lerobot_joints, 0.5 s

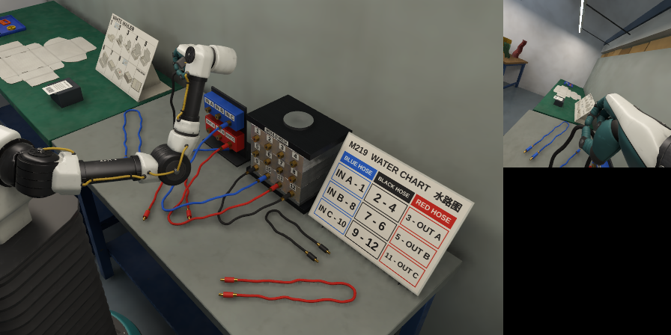R joints 68 35 88 97 -102 -11, 527 -246 1301, 7 54 -84, 48 72 50, 0, tips 18 37 107, 19 54 109, 7 45 63, -10 43 56, -22 42 51. Torso joints 363. Base. Camera -536 -1056 2010, 69 36 -64, 47 -88 1
{"j1.pos": 67.6, "j2.pos": 35.4, "j3.pos": 88.5, "j4.pos": 96.7, "j5.pos": -101.7, "j6.pos": -11.0, "grip.pos": 0, "thumb_x.pos": 18.3, "thumb_y.pos": 37.2, "thumb_z.pos": 106.9, "index_x.pos": 18.7, "index_y.pos": 53.8, "index_z.pos": 108.8, "middle_x.pos": 6.5, "middle_y.pos": 44.8, "middle_z.pos": 62.7, "ring_x.pos": -10.4, "ring_y.pos": 43.3, "ring_z.pos": 55.7, "little_x.pos": -21.9, "little_y.pos": 41.5, "little_z.pos": 51.0, "t1.pos": 363.0, "forward.pos": 0.0, "left.pos": 0.0, "turn_left.pos": 0.0}

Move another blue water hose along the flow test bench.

{"j1.pos": 67.6, "j2.pos": 35.6, "j3.pos": 88.4, "j4.pos": 97.0, "j5.pos": -101.7, "j6.pos": -11.1, "grip.pos": 0, "thumb_x.pos": 20.5, "thumb_y.pos": 55.9, "thumb_z.pos": 94.1, "index_x.pos": 23.3, "index_y.pos": 35.6, "index_z.pos": 94.9, "middle_x.pos": 6.5, "middle_y.pos": 44.1, "middle_z.pos": 63.3, "ring_x.pos": -10.6, "ring_y.pos": 43.0, "ring_z.pos": 55.6, "little_x.pos": -21.2, "little_y.pos": 40.7, "little_z.pos": 51.4, "t1.pos": 363.1, "forward.pos": -2.7, "left.pos": -6.0, "turn_left.pos": -0.2}
